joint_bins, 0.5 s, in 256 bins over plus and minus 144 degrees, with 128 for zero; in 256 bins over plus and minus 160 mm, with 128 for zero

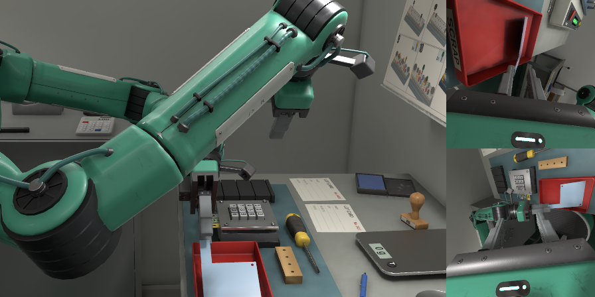R joints 86 43 -53 78 115 -98 44, 650 -226 326, -4 66 -75, 0 -75 -66, 55. L joints 73 22 -82 98 93 -41 67, 556 -144 88, 1 -82 -57, 0 -57 82, 24. Torso joints 489. Base. Camera 485 -1105 559, 10 95 -31, 100 -9 3

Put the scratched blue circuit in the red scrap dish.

128 128 128 128 128 128 128 127 133 131 131 131 132 124 130 55 129 128 128 128
